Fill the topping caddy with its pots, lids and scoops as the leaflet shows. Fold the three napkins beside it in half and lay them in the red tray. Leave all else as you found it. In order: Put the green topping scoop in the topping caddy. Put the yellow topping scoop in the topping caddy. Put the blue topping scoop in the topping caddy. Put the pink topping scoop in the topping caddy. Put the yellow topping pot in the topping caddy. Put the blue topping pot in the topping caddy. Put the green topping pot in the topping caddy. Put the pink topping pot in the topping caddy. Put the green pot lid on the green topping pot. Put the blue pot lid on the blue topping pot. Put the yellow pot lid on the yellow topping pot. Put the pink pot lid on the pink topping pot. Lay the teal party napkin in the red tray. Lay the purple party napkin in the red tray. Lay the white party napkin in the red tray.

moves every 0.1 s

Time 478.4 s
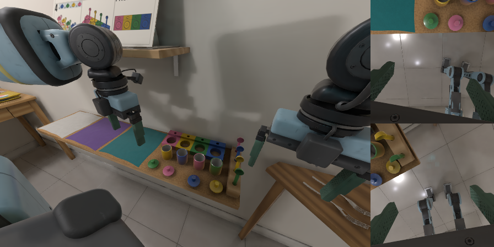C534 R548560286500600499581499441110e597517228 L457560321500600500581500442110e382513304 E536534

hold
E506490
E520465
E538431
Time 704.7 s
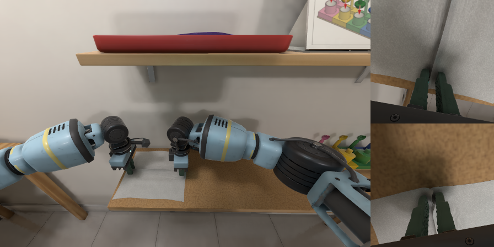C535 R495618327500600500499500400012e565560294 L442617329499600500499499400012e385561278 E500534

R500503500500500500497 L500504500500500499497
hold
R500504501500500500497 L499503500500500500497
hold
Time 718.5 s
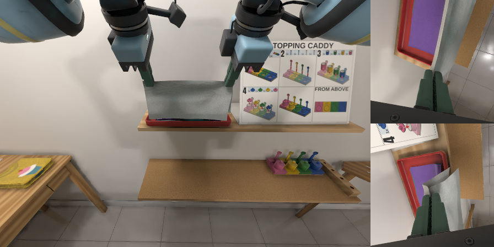C535 R528528336501588547500547412002e596508288 L475528338501589546500546411002e406507290 E500534

R500498533 L499498533
R500499534 L500499533
R500500534 L500500534e513501506
R500500535 L500501535
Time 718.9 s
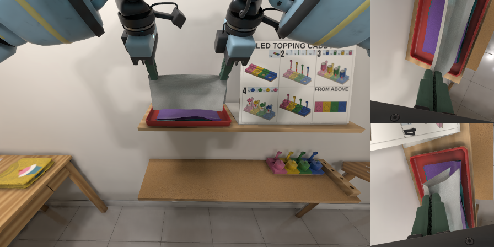C535 R528528351501588547500547412002e591510292 L475528352501589546500546411002e411508294 E500534

R501501534 L500500534
R500502533 L500501534
R500504533 L500503533
R500505534 L500505534
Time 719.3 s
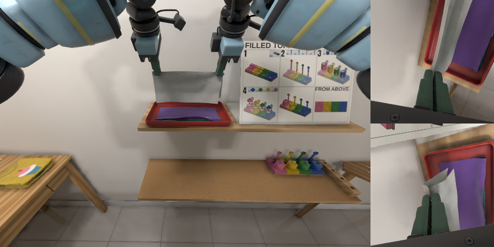C535 R528529363501588547500547412002e583512295 L475528365501589546499546411002e419510297 E500534

R500506534 L500506534
R500508532 L500508532501500500500
R500512523 L500513523
R500517513 L500517513
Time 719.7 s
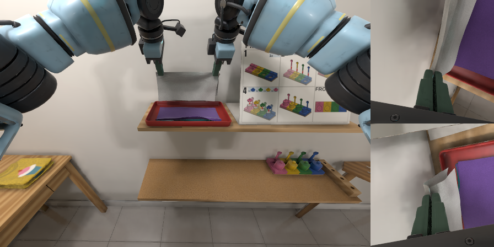C535 R528533378501588547500547412002e575514299 L475533379501589546499546411002e427514301 E500534

R500516505 L500516505
R501513500 L500513500
R501507499 L500507499
hold
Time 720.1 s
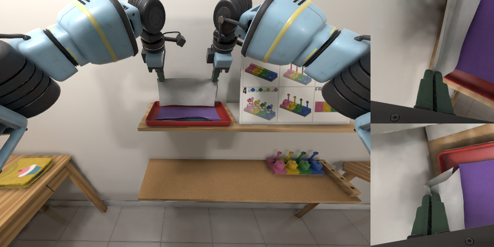C535 R529539379501588547500547412002e577517300 L476538380501588547499547412002e425517302 E500534

hold
hold
hold
hold
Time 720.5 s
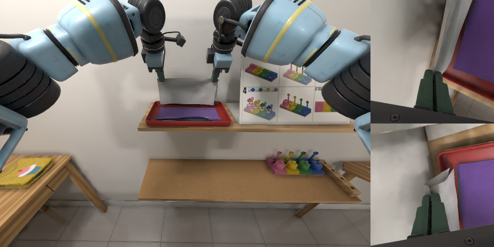C535 R529539379501588547500547412002e577517300 L476538380501588547499547412002e425517302 E500534

R500500500
hold
hold
hold
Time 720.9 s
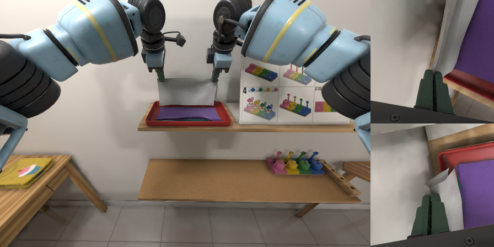C535 R529539379501588547500547412002e577517300 L476538380501588547499547412002e425517302 E500534

hold
hold
hold
hold
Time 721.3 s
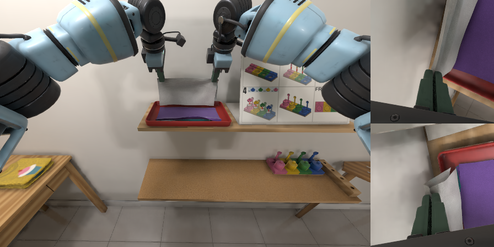C535 R529539379501588547500547412002e577517300 L476538380501588547499547412002e425517302 E500534

hold
hold
hold
hold
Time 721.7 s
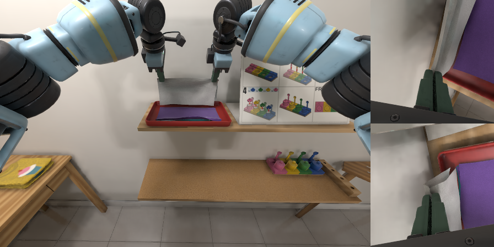C535 R529539379501588547500547412002e577517300 L476538380501588547499547412002e425517302 E500534

hold
hold
hold
hold
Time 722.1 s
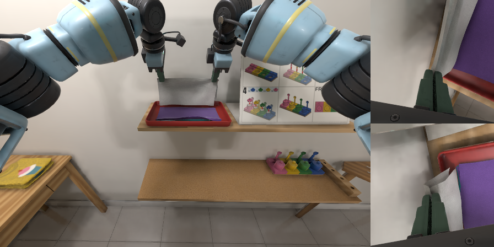C535 R529539379501588547500547412002e577517300 L476538380501588547499547412002e425517302 E500534

R500502500 L500502500
R500504499500500501500 L499504499
R500506498 L499506498
R500506496 L500507497
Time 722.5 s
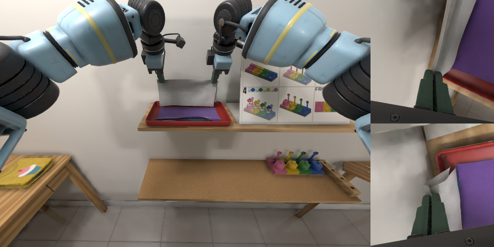C535 R528540379500588547499547412002e579518300 L475539380501588547499547412002e424518302 E500534

R500507494 L500508494501500501500
R500508492 L500508491
R500508491501501500500 L499508491501500500500
R500507491 L500508491
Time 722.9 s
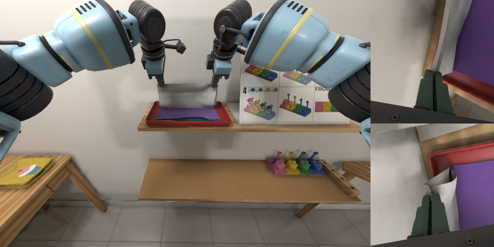C535 R528543375500588548499548412002e582519300 L475543377500588548499548412002e420519302 E500534

R500507491501500500500 L500508491501500500500
R501508492501500500500 L500507491502500500500
R501508492502500500500 L500508491
R500508492502500500500 L500508491502500500500
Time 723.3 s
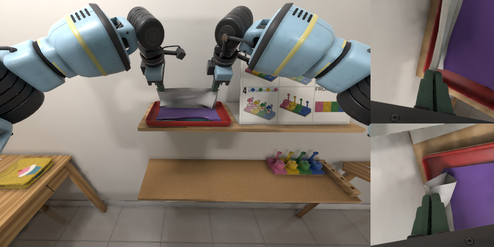C535 R528547372500587550499550413002e587521299 L476546373500587550499550413002e415520301 E500534

R500507492502500500500 L499508492
R500507492 L500508492501500500500
R500507492501500500500 L500508493501499500500
R500506494501500500500 L500506494
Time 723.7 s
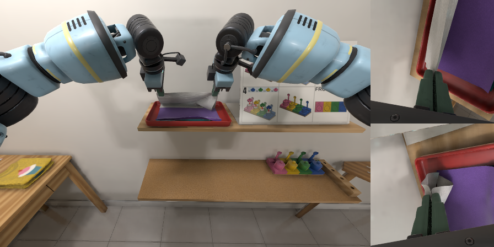C535 R528550368500585552499552415002e590522298 L475549370500585552500552415002e412522301 E500534

R500505496501500500500 L500504495501500500500
R500503497 L499503496
R500502498
L500501500
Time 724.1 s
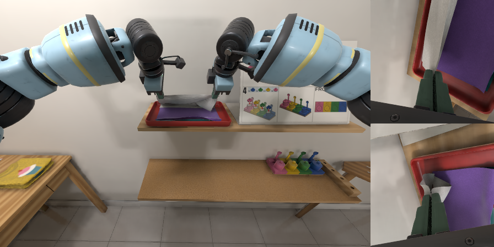C535 R528551367500585553499553415002e592522298 L475551368500585553500553415002e410522301 E500534

hold
hold
hold
hold
R500498502 L500498501
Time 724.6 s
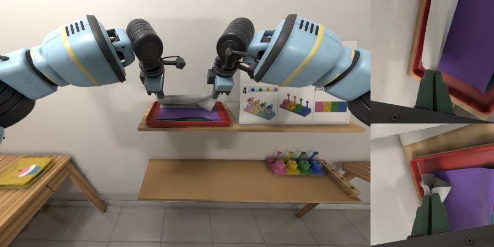C535 R528551367500585553499553415002e592522298 L475551368500585553500553415002e410522301 E500534

R500496503 L500496502
R500494504 L500494504
R500493505 L500492506
R501491507 L500490507499500501500
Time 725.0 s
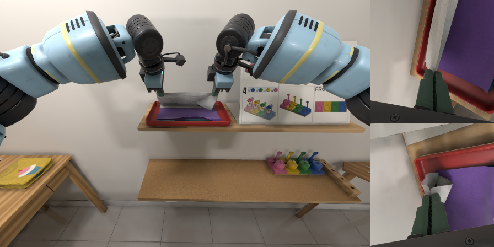C535 R528549369500585552499552415002e590522298 L475549370500585553500553415002e412521301 E500534

R501489508499500499500 L500489508
R500488509 L500489508499500500500e508492499
R500488509499500500500 L499489509
R500489508 L500488509
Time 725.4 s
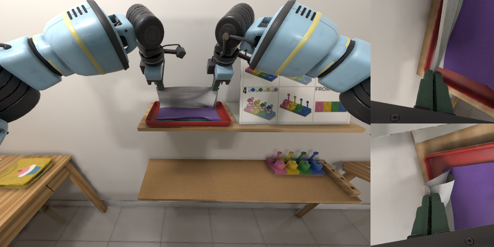C535 R528544372500586551499551414002e586520298 L475544373500586551499551414002e415519301 E500535

R501489508499500500500 L500488509500500500500
R501489509 L500488509
R500489510 L500489510
R500489510 L500489510500500500500
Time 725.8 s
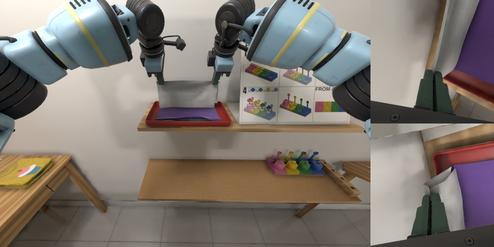C535 R529539376500587550499550413002e582518299 L476539377500586551499551414002e420517301 E500534

R500490510 L500490510
R500491509 L500491509
R500492507 L500492507
R500494505 L499494505
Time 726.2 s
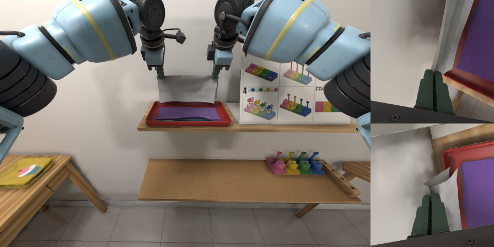C535 R529535380500587550499550413002e577516299 L476535381500586551499551414002e425516301 E500534

R500496504 L500496504
L500498503
hold
hold
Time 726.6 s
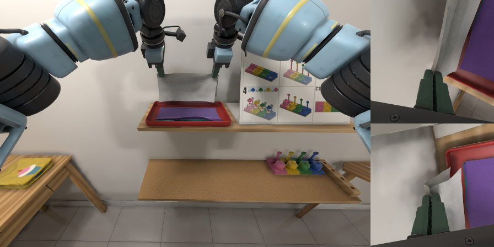C535 R529534381500586550499550414002e576516300 L476534382500586551499551414002e427516301 E500534

hold
hold
hold
hold
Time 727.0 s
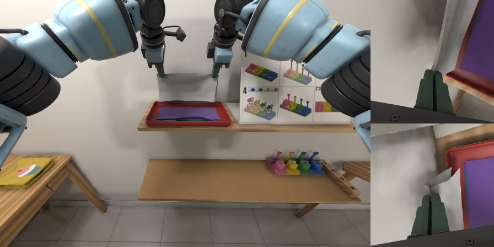C535 R529534381500586550499550414002e576516300 L476534382500586551499551414002e427515301 E500534

hold
hold
hold
hold
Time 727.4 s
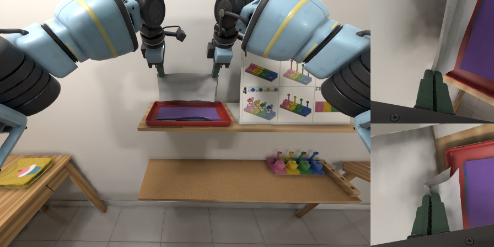C535 R529534381500586550499550414002e576516300 L476534382500586551499551414002e427516301 E500534

hold
hold
hold
hold
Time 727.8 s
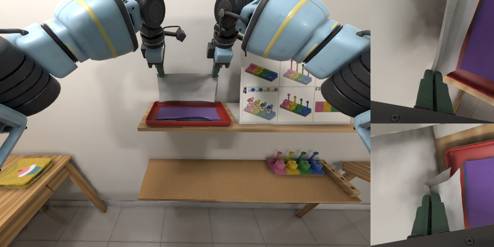C535 R529534381500586550499550414002e576516300 L476534382500586551499551414002e427516301 E500534

R500500501 L500500501499500500500
R500500503499500500500 L500501502
R500501504 L500502504498500500500
R500502505498500499500 L500502505
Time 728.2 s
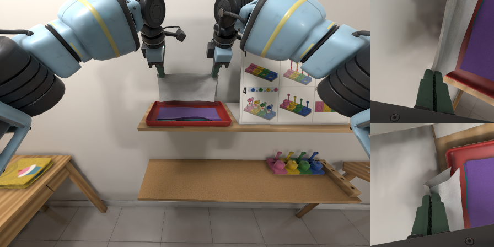C535 R529535382500587549499549413002e574516300 L476534383500587549499549413002e428516302 E500534

R500503506498500499500 L500502506498500500500
R500504506498500500500 L499504506498500500500
R500505504 L500505504
R500505502 L500505502
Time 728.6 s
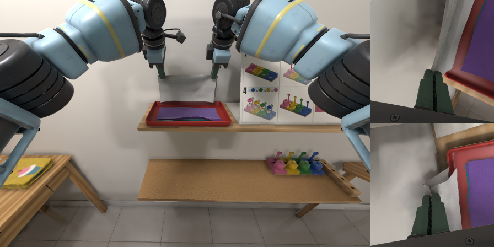C535 R528536384501588547499547412002e571517301 L476536385501588547499547412002e432517302 E500534

R500504501 L500504500
R500503500 L500503500
hold
L500501500
hold
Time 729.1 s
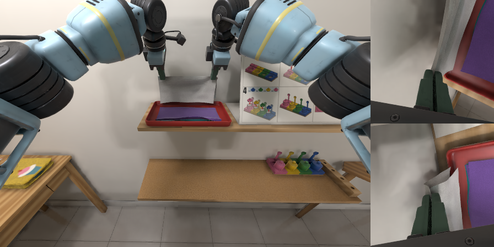C535 R528538384501588547499547412002e572518301 L476537385500588547499547412002e431517303 E500534

hold
hold
hold
hold
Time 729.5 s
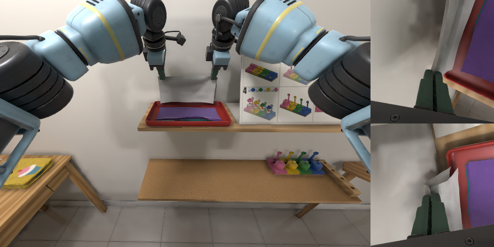C535 R528538384501588547499547412002e572518301 L476537385500588547499547412002e431517303 E500534

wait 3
R500501499 L500501499
R500502497 L500501498
R501502496 L499502496
R501502495 L500503494
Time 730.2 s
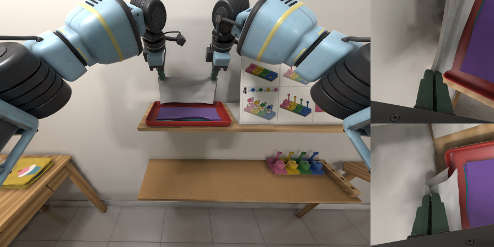C535 R528538383501588547499547412002e573518301 L476538384500588547499547412002e429518303 E500534

R500503493500499500500 L500504493
R500504492 L499504492
R500504492 L499504492
R500504492 L500504492
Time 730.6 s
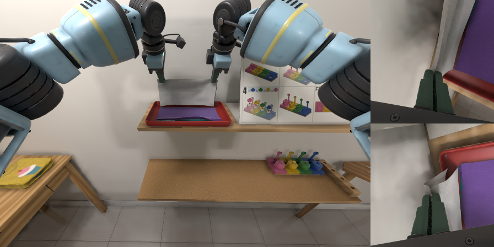C535 R528540380500588547500547412002e577518300 L475539381500588547499547412002e425518303 E500534

R500504491 L500503492
R500504491 L500503491
R501504492501500500500e509498496 L500503491501500500500e490497497
R500504492 L500504492
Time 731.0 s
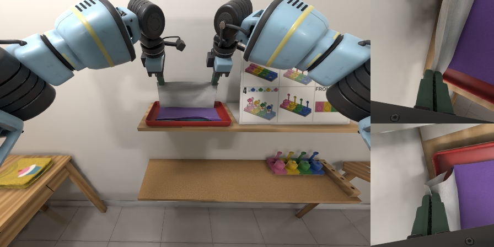C535 R528541377500588547500547412002e581518299 L475541378500588547499547412002e421518302 E500535

R500503491501500500500 L500503492501500500500
R500505492501500500500 L499505492501500500500
R500504494 L500504494
R500503495501500500500 L500503495
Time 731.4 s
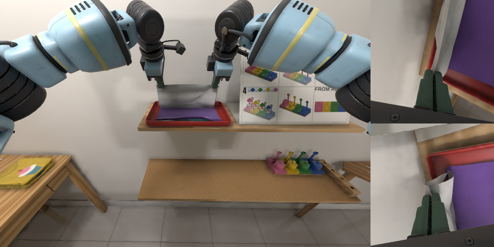C535 R528543373500587549500549413002e585519299 L475543375501587549499549413002e417519301 E500534

R500502496 L500503496
R500502497 L500502497501500501500
hold
hold
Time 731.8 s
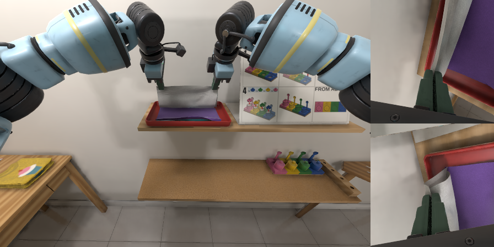C535 R528544372500587550500550413002e586519298 L476544373500587550499550413002e416519301 E500534

hold
hold
hold
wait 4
R500501499 L500501499
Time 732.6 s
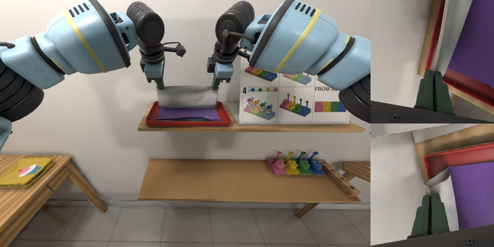C535 R528544372500587550500550413002e586519298 L475544373500587550499550413002e416519301 E500534

R500502498501501500500 L500502497
R501503496 L499503496501500499500
R501504495501500500500 L499504495
R500505494501500500500 L500505494
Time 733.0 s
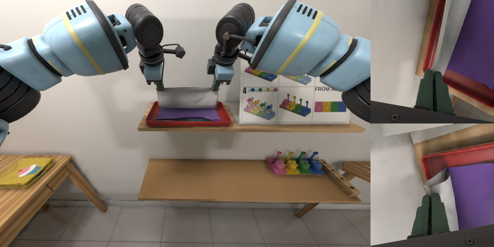C535 R528545371500586551499551414002e588519298 L475545372501586551499551414002e414520301 E500534

R500506493 L500506492501500500500
R501506492501501500500 L500506492
R501507492 L500506493501500500500
R501507493502500500500 L500507493501500500500
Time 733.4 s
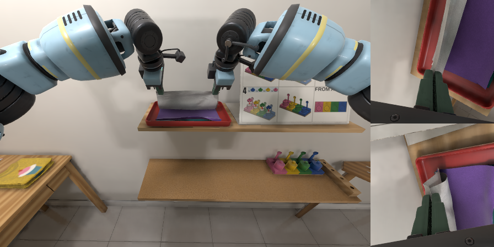C535 R528547368500585552499552415002e590520297 L475547369501586552499552414002e411520301 E500534

R500507494 L500508493501500500500
R500506494501500500500 L499507493501500500500
R500506493501500500500 L499506493501500500500
R500506494 L500506494501500500500
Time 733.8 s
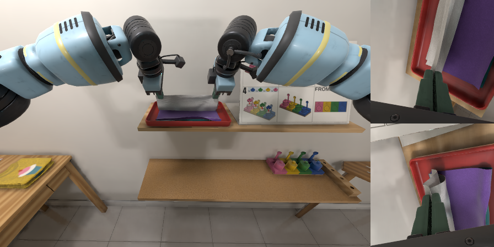C535 R528551364500584554499554416002e593521297 L475550366501585553499553415002e408522300 E500534

R500505495501500499500 L500506495
R501504497 L500504496501500500500
R500503497 L499503498
L500501499
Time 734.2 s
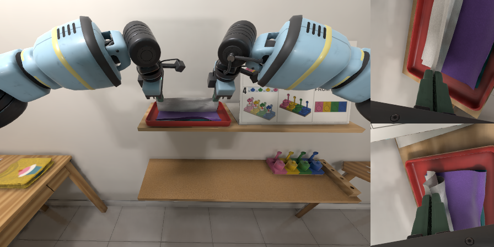C535 R528552363501584555499555416002e594522296 L475552364501584554499554416002e407523300 E500534

hold
hold
hold
hold
R500500500501500500500
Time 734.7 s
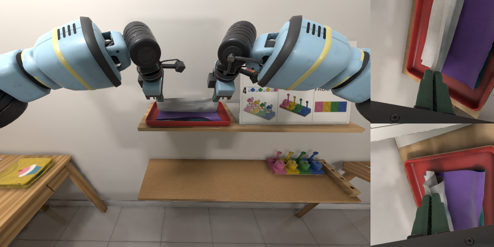C535 R528553363501584554499554416002e594522296 L475552364501584554499554416002e407523300 E500534

hold
R501501499 L500501498
R500503498 L500503497
R500504496 L499504496501499501500
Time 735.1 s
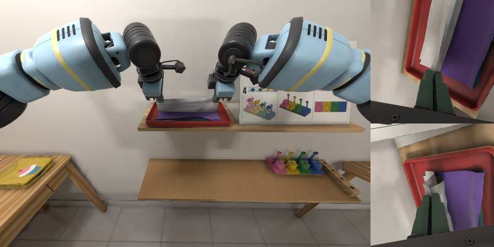C535 R528553362501583555499555417002e595522296 L475553363501584554499555416002e407523300 E500534

R500505495501500500500 L499506495
R500506493 L500507493501500500500
R500508492501500500500 L500508492501500500500e494499498
R500509492501501500500 L499508492
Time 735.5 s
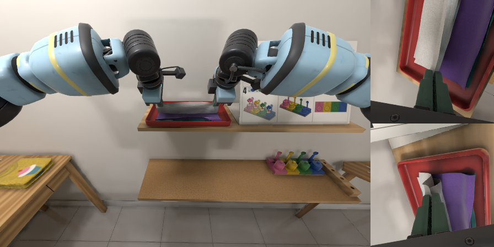C535 R528556359501583556499556417002e597523295 L475556360500583556499556417002e405523299 E500534

R501509492501500500500 L500508492501500500500
R500507492502500500500 L500507492502500500500
R500508492 L500508492
R500508493501500500500 L499509493
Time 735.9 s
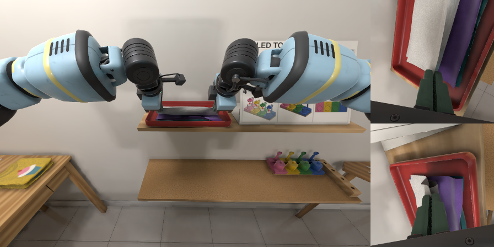C535 R528559355501581558499558419002e599525295 L475558357500582558499558418002e403524298 E500534

R501508493 L499509493501500501500
R500508493 L500508493
R500506494 L500506494
R500505496501500500500 L500504495
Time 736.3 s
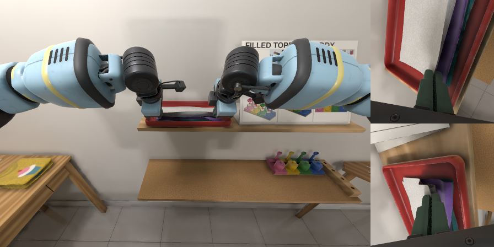C535 R528562353500581559499559419002e600526295 L475562354500581558499558419002e402525298 E500534

R500504497e502498498 L500503497
hold
hold
hold
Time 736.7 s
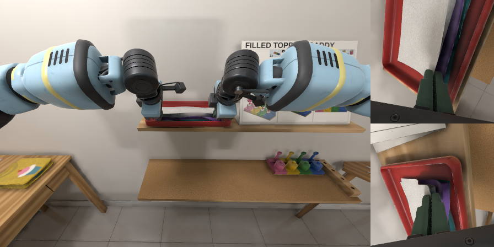C535 R528563352500581559499559419002e601525294 L475562353500581558499558419002e401525298 E500534

R500500500500500500512 L500500500501500500512
hold
hold
hold
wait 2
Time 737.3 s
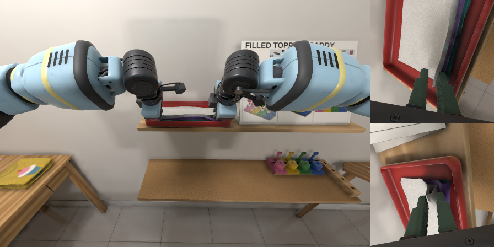C535 R528563352500581559499559419014e601525294 L475563353500581559499559419014e401525298 E500534

R500497498 L500497498
R500494496 L500494496499500499500
R501490494499500500500 L500490494
R500488492 L500488492499500500500
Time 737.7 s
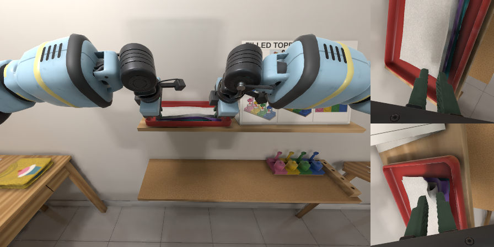C535 R528560350500581559499559419014e601524293 L475559351501581558500558419014e401524298 E500534

R500485489498501500500 L500486489498500500500
R500485485497501500500 L500485486497500500500
R500487482496500500500 L500487482497500500500
R500489480496500499500 L500489479496500500500
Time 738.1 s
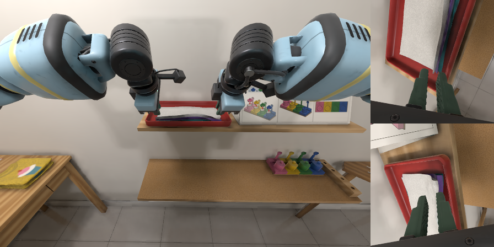C535 R528555344500583556499556417014e601521292 L475554346501583556500556417014e401521296 E500534

R500491479495500499500 L500491479495500500500
R500492479495500500500 L500492479495500500500e499491495
R501493481495500500500 L500493481495500500500e499491495
R500493483496500500500 L500494484496500500500
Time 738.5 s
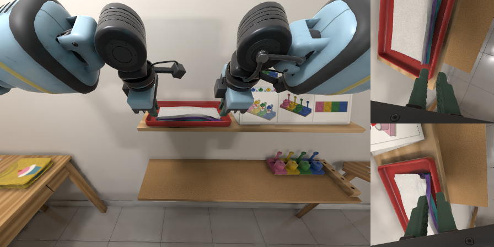C535 R528550335501587549499549413014e601518290 L475550336501587549500549413014e400517294 E500534

R500495488497500500500 L500495488497500500500
R500497492498500500500 L500497491498500500500
R500498496
L500500499499500500500
